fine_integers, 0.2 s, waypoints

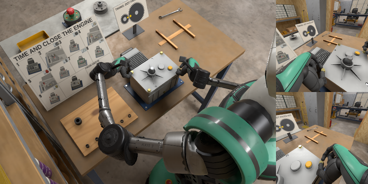R 392 -98 1005, 54 19 -82, 33 -94 0, 2, tips 20 34 107, 18 57 108, 6 45 63, -10 42 56, -22 42 51. L 519 89 1004, -36 -44 -82, -77 64 0, 2, tips 17 -35 106, 18 -58 108, 6 -45 63, -10 -42 56, -22 -42 51. Base. Camera 5 471 1926, 39 -32 -87, -63 -78 0
39244,-9790,100516,-28647,-4896,-8982,190,1968,3416,10691,1835,5732,10823,619,4479,6268,-1044,4197,5594,-2212,4197,5054,51850,8942,100427,10906,-23316,3405,164,1725,-3459,10571,1821,-5788,10850,645,-4458,6270,-1002,-4244,5601,-2202,-4167,5076,0,0,0

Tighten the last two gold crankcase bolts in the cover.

39320,-9792,100286,-29808,-979,-9297,0,1986,4997,9759,2206,4168,9843,619,4431,6308,-1067,4218,5584,-2158,4156,5080,51708,8795,100245,7293,-24451,2222,0,1972,-4940,9765,2221,-4138,9790,646,-4460,6262,-1046,-4192,5665,-2158,-4171,5100,17,5,1
